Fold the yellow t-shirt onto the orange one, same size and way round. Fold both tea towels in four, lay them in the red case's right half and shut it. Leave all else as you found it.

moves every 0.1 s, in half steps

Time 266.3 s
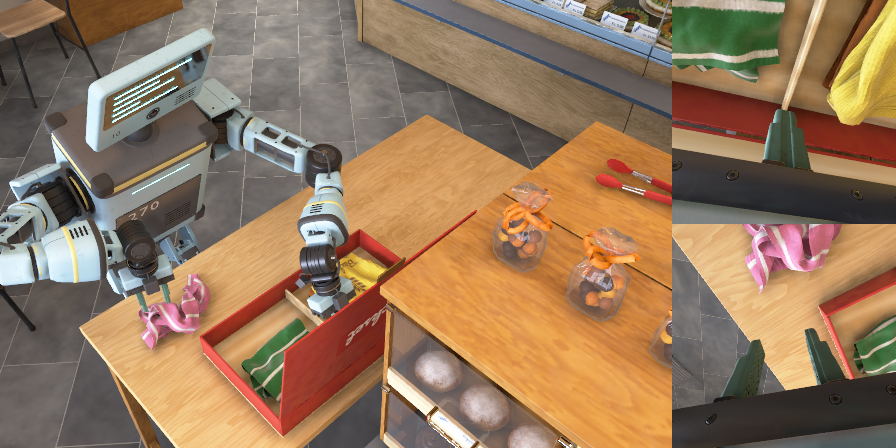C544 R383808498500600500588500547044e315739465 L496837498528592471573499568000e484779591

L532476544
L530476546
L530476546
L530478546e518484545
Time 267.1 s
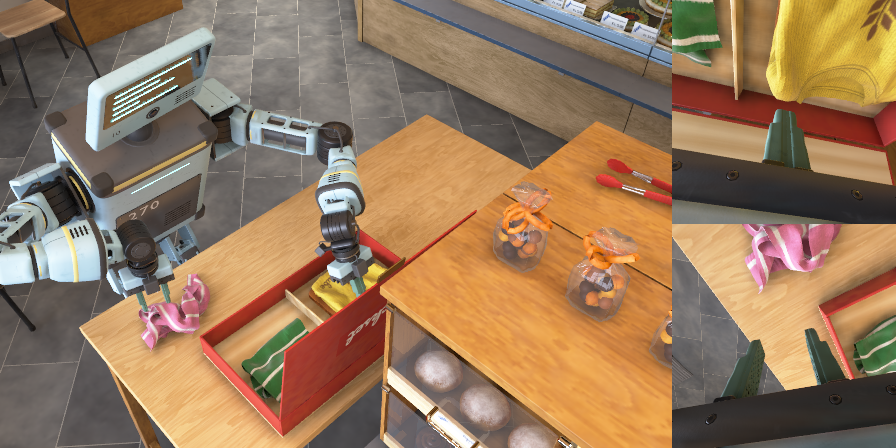C544 R383808498500600500588500547044e315739465 L508828515528592471573499568000e491775608

hold
L500500500
L492504492500500500510
L481508473500500500508
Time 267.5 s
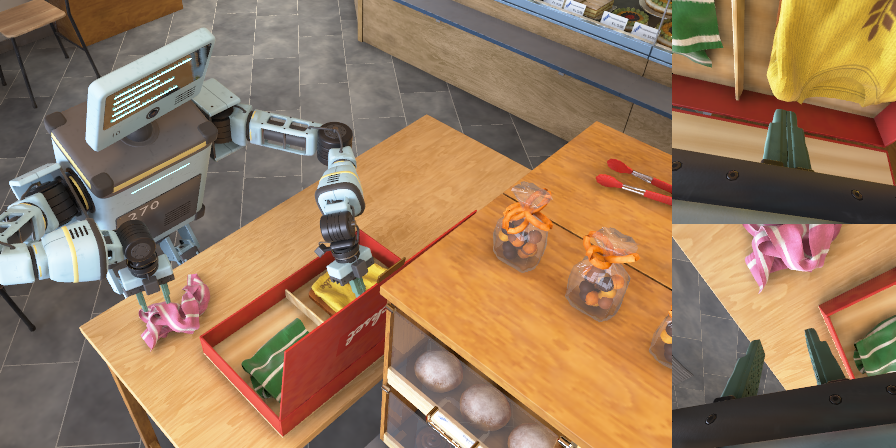C544 R383808498500600500588500547044e315739465 L507828514528592471573499568006e491775608

L470514458500500500506
L468514456
L468514456500500500506
L470514458
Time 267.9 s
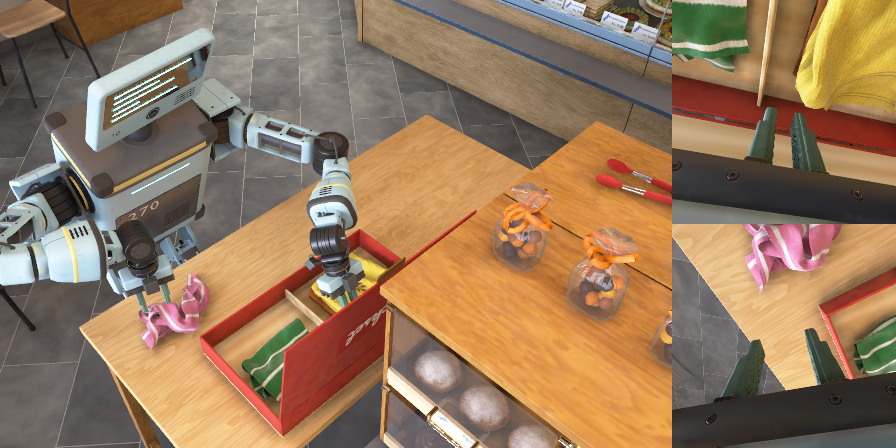C544 R383808498500600500588500547044e315739465 L501831504528592471573499568017e487777598

L470516456498502500506
L470514456e480502459
L468514456500500500505
L468512456
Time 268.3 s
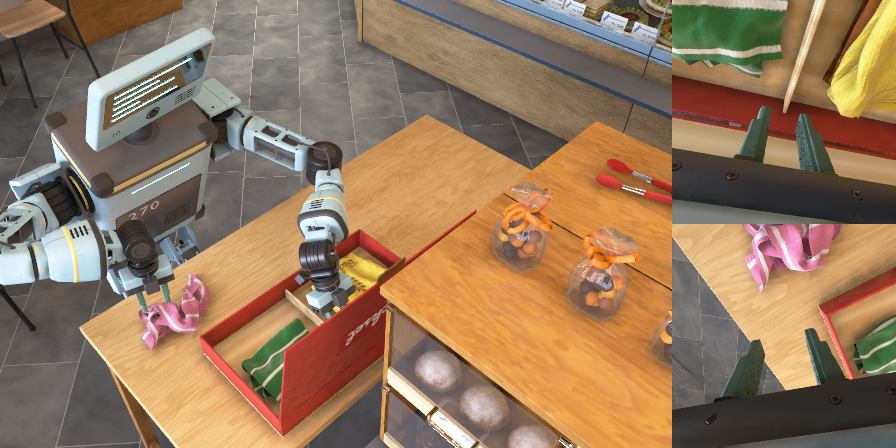C544 R384808498500600500588500547044e315739465 L494834495527592471573500568028e483778589

L470516458500500500506
L474516461
L480522467
L485528473
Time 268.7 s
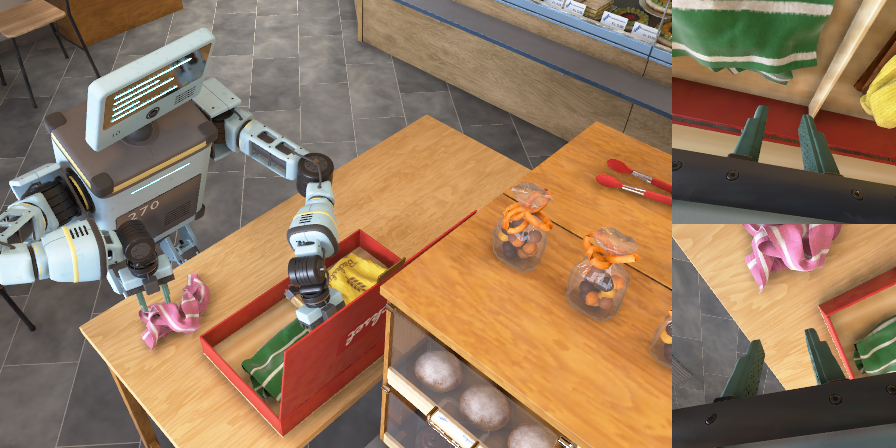C544 R383808498500600500588500547044e315739465 L488838487527592471573500568034e477781580

L491534479
L495536484
L497538488
L499536490
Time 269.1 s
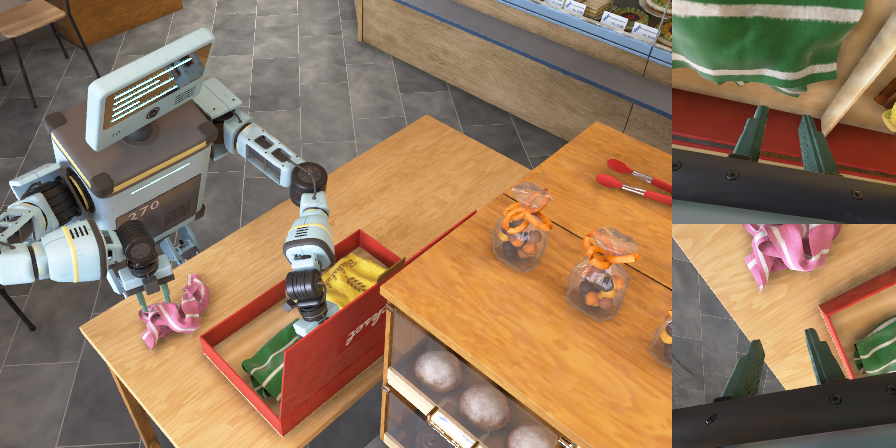C544 R383808498500600500588500547044e315739465 L487845483527592471573500568034e473785576

L499532490
L498528494
L498524496
L502520498e496504496
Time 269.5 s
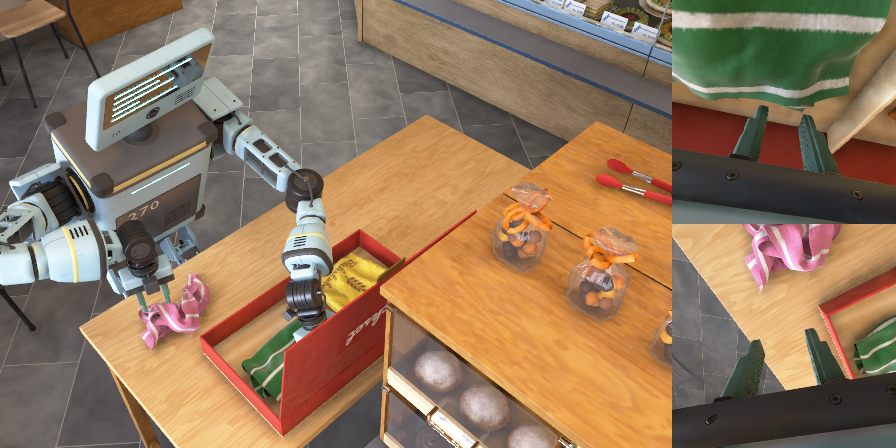C544 R383808498500600500588500547044e315739465 L487852481528592471573500568034e470788574

L502520498e496502500
L502518500
L500514500
hold
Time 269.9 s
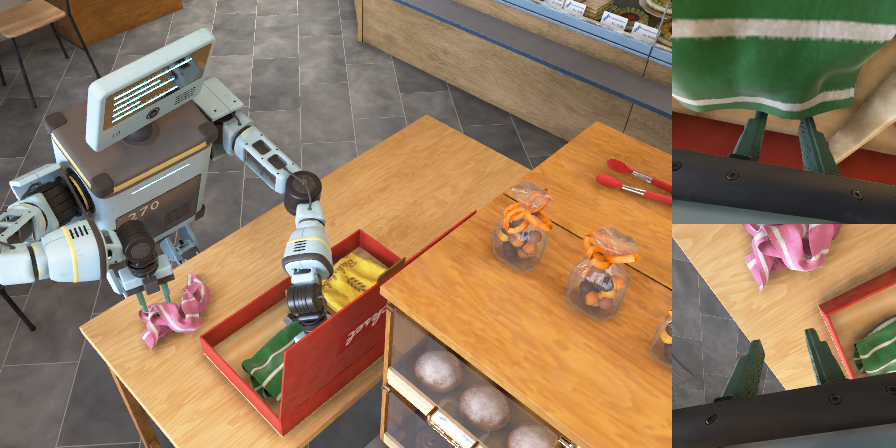C544 R383808498500600500588500547044e315739465 L487856481528592471573500568034e469789573

hold
hold
L500500498
L500504498
L500506498
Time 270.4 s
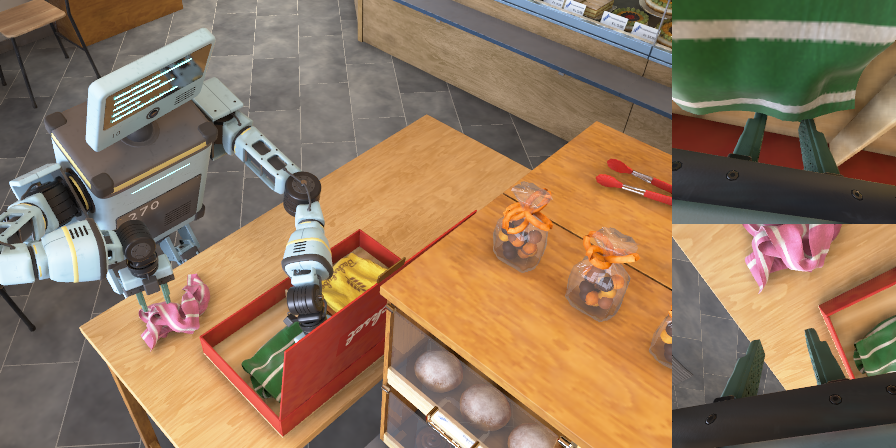C544 R383808498500600500588500547044e315739465 L487856481528592471573500568034e469790573

L502506498
L502506498
L502506498
L502506498
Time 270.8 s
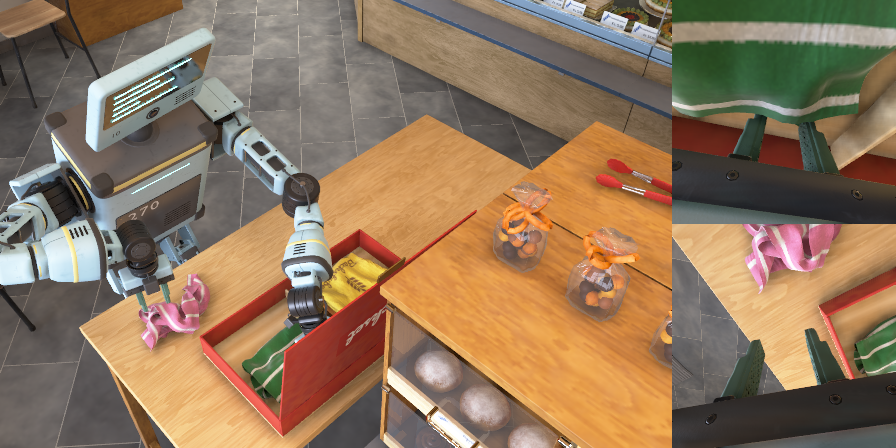C544 R383808498500600500588500547044e315739465 L487857480528592471573500568034e468790572

L502508498
L502508500500500500495
hold
hold
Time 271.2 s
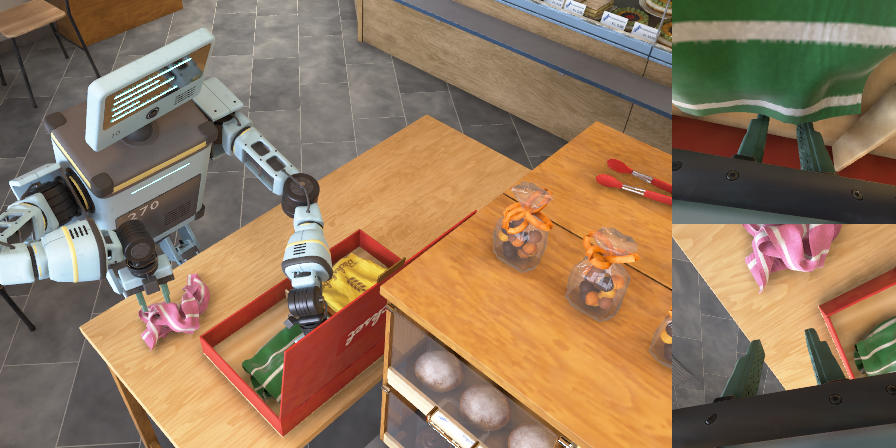C544 R383808498500600500588500547044e315739465 L487857480527591470573500568029e468790572

hold
L504508502500500500495
hold
hold
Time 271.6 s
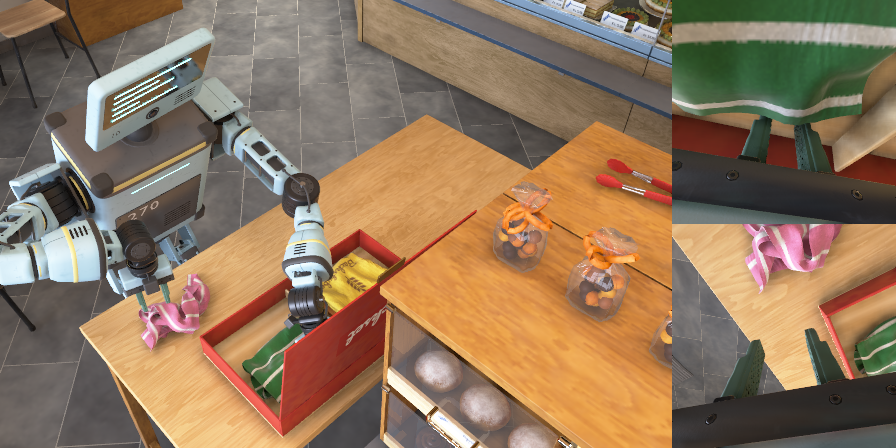C544 R383808498500600500588500547044e315739465 L487857480527591469574501568024e468790573

hold
L504508502502500500495
hold
hold
hold
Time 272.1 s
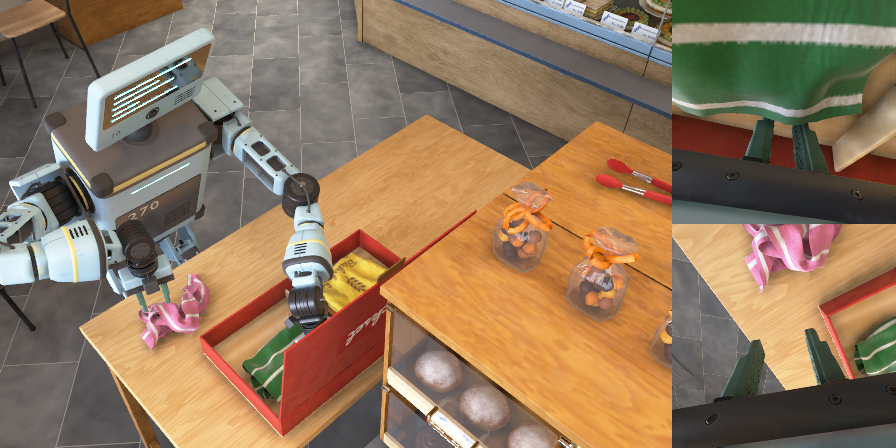C544 R383808498500600500588500547044e315739465 L487857480527591469574501568020e468790573

L502508502502500498494
hold
L502510502
hold
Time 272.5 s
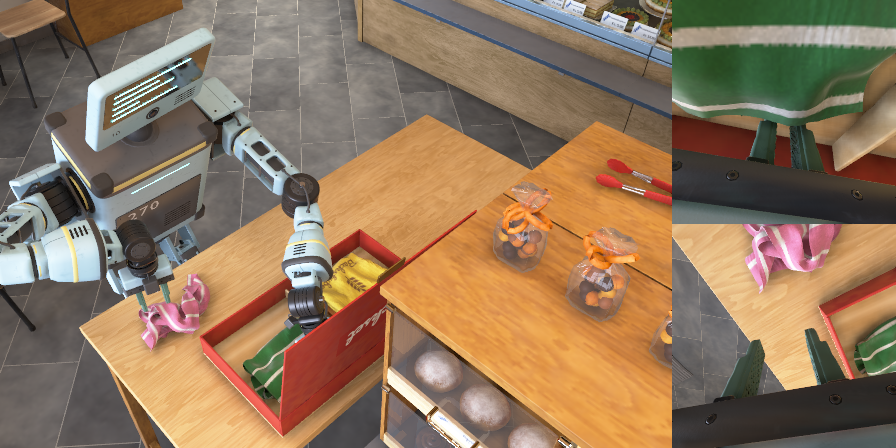C544 R383808498500600500588500547044e315739465 L487857480527591470574500568015e468790572

L502508502500500500495
hold
hold
L504510502
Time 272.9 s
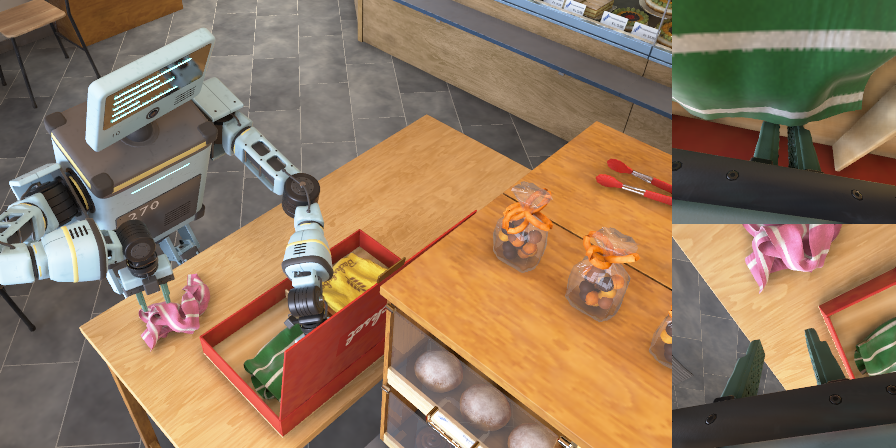C544 R383808498500600500588500547044e315739465 L487857480527591469574501567010e468790573

L504510502502498500497
hold
L502508502502500500500
hold
L502510502
hold
hold
L502508502
hold
L502510502
hold
hold
hold
hold
hold
L502508502
hold
L502510502
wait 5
L502508502
hold
L502510502
hold
hold
hold
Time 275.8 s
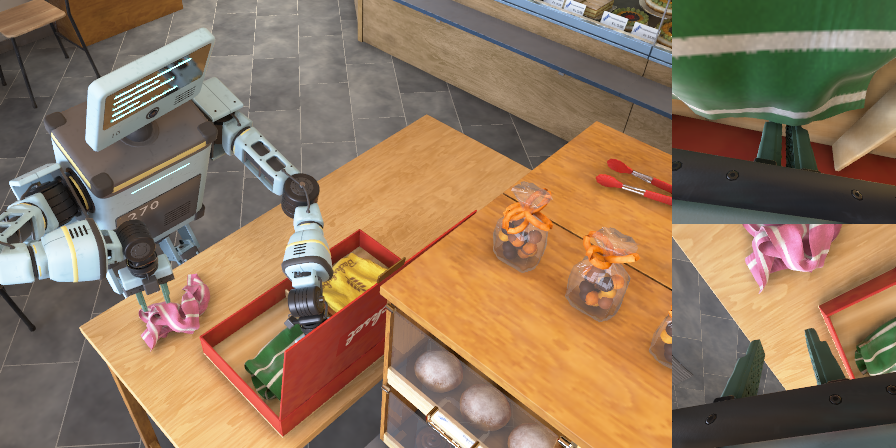C544 R383808498500600500588500547044e315739465 L488857480527591470574500568006e468791572

hold
hold
L502508502
hold
L502510502
hold
hold
hold
hold
hold
hold
L502508502
hold
L502510502
hold
hold
hold
hold
hold
hold
L502508502
hold
L502510502
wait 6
L502506502
L502502502
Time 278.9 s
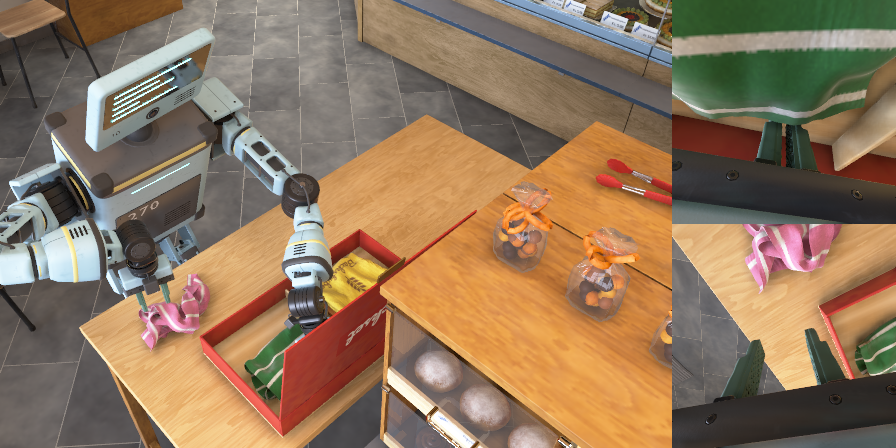C544 R383808498500600500588500547044e315739465 L488857480527591470574500568006e468791572

L502498502
L502494502
L500490502502500500500
R500502498 L500488502
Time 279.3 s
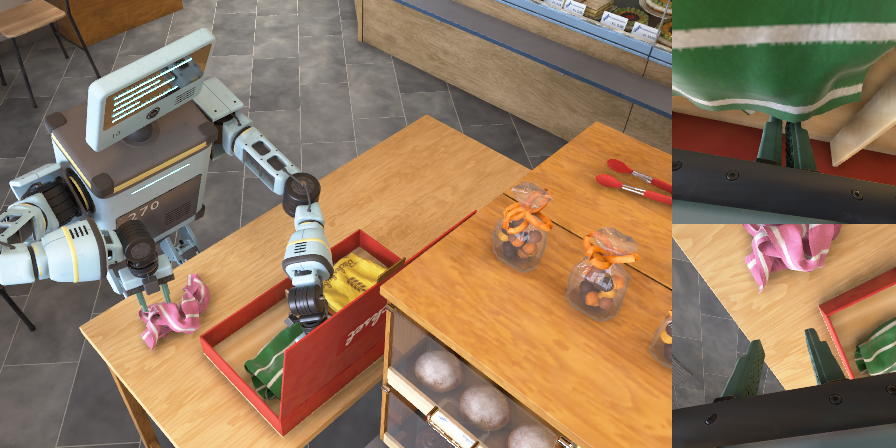C544 R383808498500600500588500547044e315739465 L488855480527592471573500568006e468790573

R500502498 L498484502
L500480502
L498476502500500500495
L498476502
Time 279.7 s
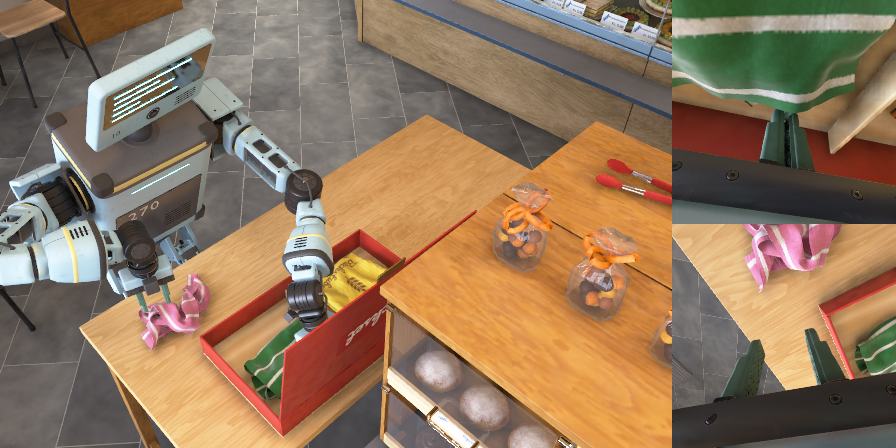C544 R384808498500600500588500547044e315739465 L487851481527592471573500568002e470788573

L498476502
L498476502
L496472504
L496470506
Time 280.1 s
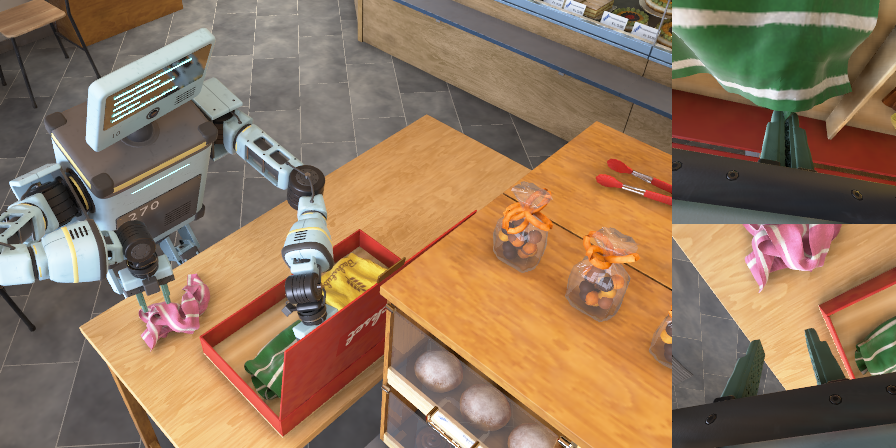C544 R383809498500600500588500547044e315739465 L487845481527592471573500568002e472785575

R498500500500504500500 L494464508
R496498498500506500500 L492458508
R496498498500508500500 L489454509e514472509
R498500498500508500500 L487454509e513470511
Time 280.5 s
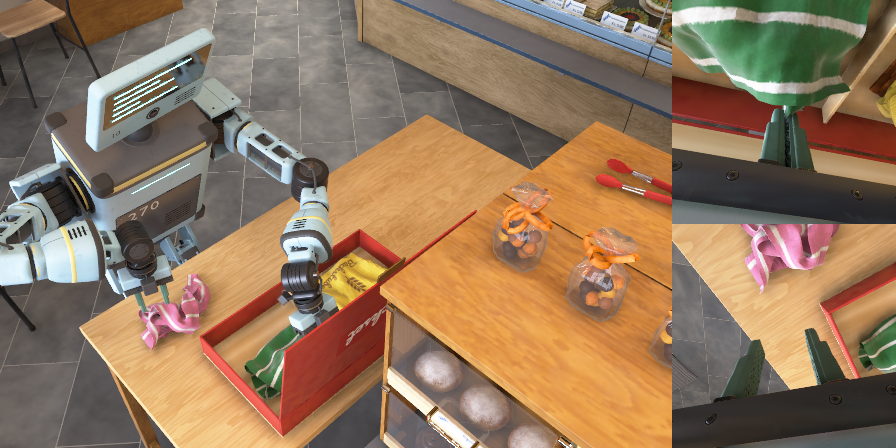C544 R383808497500600500590500543044e314739465 L485837483527592471573500568002e474781577

R498500498500508500500 L489452511e513472511
R496498496500508500500 L489452511
R496498496500508500500 L487452511
R496498498500508500500 L487450511
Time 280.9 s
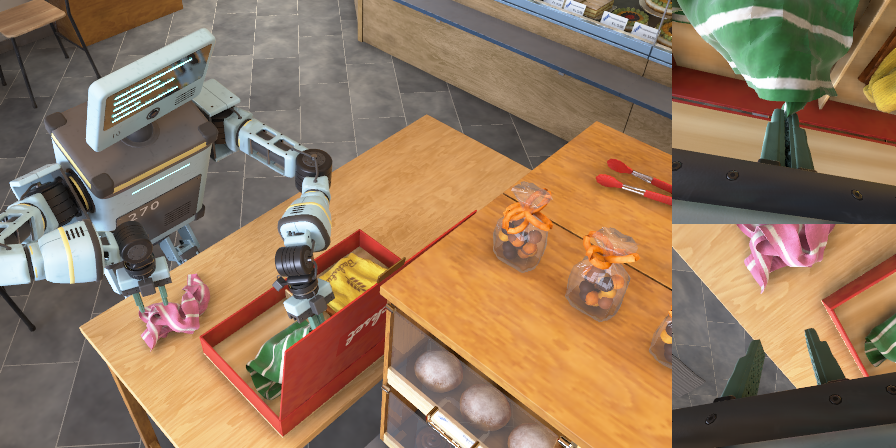C544 R382808496500600500593500537044e313739465 L482825486527592471573500568002e477775579

R498498498500506500500 L489452511
R498498498500506500500 L489452509
R498498496500508500500 L487452511
R496498496500508500500 L487452511
